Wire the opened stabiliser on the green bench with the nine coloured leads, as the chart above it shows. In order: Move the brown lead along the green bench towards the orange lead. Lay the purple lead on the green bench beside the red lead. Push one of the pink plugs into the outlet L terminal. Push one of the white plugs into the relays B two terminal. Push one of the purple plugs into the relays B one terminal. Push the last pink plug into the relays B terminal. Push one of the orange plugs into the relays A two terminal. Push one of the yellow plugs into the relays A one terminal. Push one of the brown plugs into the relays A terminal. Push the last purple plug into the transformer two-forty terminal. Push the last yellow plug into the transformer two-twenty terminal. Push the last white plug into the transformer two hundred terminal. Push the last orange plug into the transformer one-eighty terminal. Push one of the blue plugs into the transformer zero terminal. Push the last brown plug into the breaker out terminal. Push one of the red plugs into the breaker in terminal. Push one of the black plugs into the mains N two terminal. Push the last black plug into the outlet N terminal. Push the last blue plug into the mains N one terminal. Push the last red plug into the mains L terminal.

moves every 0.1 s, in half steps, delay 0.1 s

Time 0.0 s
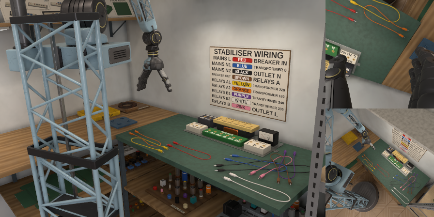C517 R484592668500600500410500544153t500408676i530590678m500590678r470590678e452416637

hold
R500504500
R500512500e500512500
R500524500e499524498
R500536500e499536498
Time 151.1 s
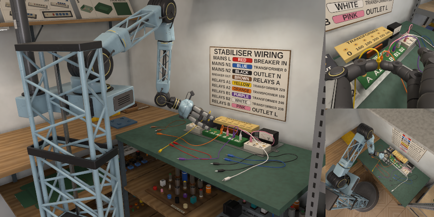C517 R559634644592539493492499400004t500483659i530595676m500510661r470596676e500493633

R530556507501498489500
R514532502
R504512499
Rt500517489i500499501m500475483r500499501
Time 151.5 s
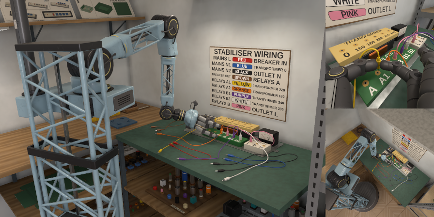C517 R566645646595530494493502400003t500483659i530595676m500510661r470594676e502509638

Rt500513492i500497501m500480488r500497502
R500502500t500510495i500495502m500486492r500496502
R501504502499500498500i500498501r500498501
R501506504499500496500i500501500r500501500
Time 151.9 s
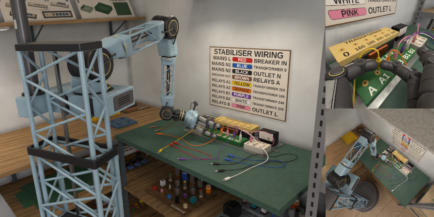C517 R566645646595530495494502400003t500483659i530592677m500510661r470592677e502509638

R501508504499500496500t500510494i500502499r500502499
R500512500
R500516497
R499516498
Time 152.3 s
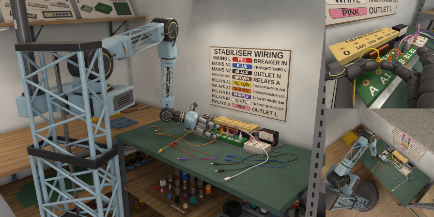C517 R567647647596527494494502400003t500483660i530593677m500510661r470593677e502513639

R500516500
R500514500
R500512500t500511493i500501500m500483490r500501500
Rt500513492m500481488
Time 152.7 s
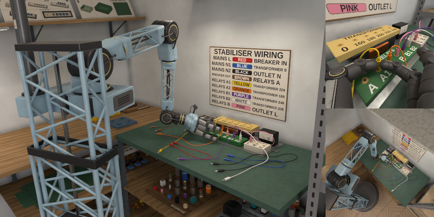C517 R566649646596527494494502400003t500483660i530593677m500510661r470593677e502516640

Rt500515491m500479486
Rt500516490m500476484
Rt500516489i500501500m500476483r500500499
R500502500t500512492i500508496m500483488r500508496
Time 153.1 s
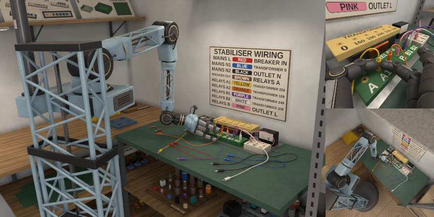C517 R567650646596527494494502400003t500484660i530595677m500510661r470595677e502516640

R500500500498500501500t500503496i500517491m500497495r500517491
R503498500t500497498i500526483m500507499r500523486
R506498501496500501500t500496499i500521485m500509499r500519487
R510496500493500500500t500495499m500509500r500515489
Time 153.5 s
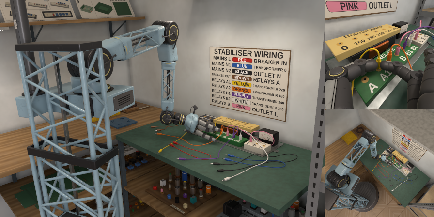C517 R567650647596527494494501400006t500483658i530615665m500512659r470613666e502516640

R513498500493500500500t500497500i500506494m500504500r500509493
R510498500496500501500t500499500i500503497
hold
hold
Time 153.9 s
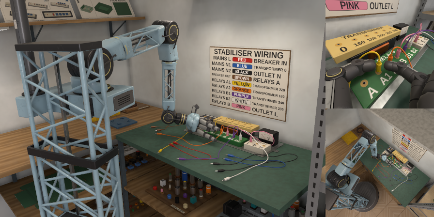C517 R569650647596528493494497400016t500479658i530624657m500519660r470625657e502515640

hold
Rt500502500m500499500
Rt500505500m500496500
Rt500505500
Rt500499500m500496500
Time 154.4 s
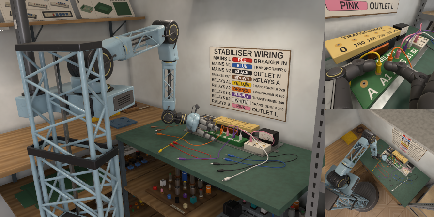C517 R569649647596528493494497400014t500481658i530624657m500518660r470625657e502515639

Rt500498500m500496500
Rt500502498i500499501m500495498r500499501
Rt500510495i500496504m500487493r500496503
Rt500516491i500493506m500479486r500493506
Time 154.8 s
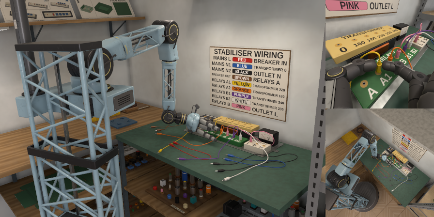C517 R569649647596528493494497400009t500481658i530624657m500514660r470625657e502515639

Rt500516491i500492506m500478485r500492506
Ri500492506m500478486r500492506
R500502500t500515492i500492506r500492506
R500506500i500492505r500492505
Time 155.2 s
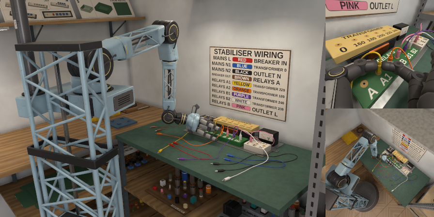C517 R569649647596528493494497400005t500484657i530616664m500512659r470616664e502515639

R500512497i500492505r500492505
R500516497i500492505r500492505
R502520499i500492505r500492505
R500520500i500492505r500492505
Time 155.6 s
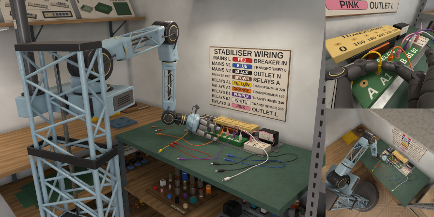C517 R569650647596527493494497400005t500485657i530606670m500513659r470606670e502516640

Ri500491504r500493503
R499514498
hold
Ri500499501r500497501
